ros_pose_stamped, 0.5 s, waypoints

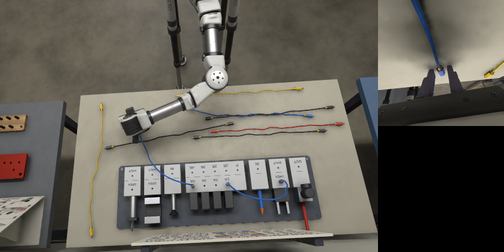R 632 -340 16, -54 -17 -82, 30 -95 0, 28. Base. Camera 1089 -66 1110, -33 -3 -94, 5 100 -4
pose: {position: {x: 0.6322, y: -0.3399, z: 0.0162}, orientation: {x: 0.943, y: 0.143, z: -0.295, w: 0.047}}
gripper: {position: 0.0276}
base: {forward: 0.0000, left: 0.0000, turn_left: 0.000}

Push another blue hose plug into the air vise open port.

pose: {position: {x: 0.6321, y: -0.3398, z: 0.0139}, orientation: {x: 0.944, y: 0.143, z: -0.295, w: 0.047}}
gripper: {position: 0.0030}
base: {forward: -0.0001, left: 0.0000, turn_left: 0.000}
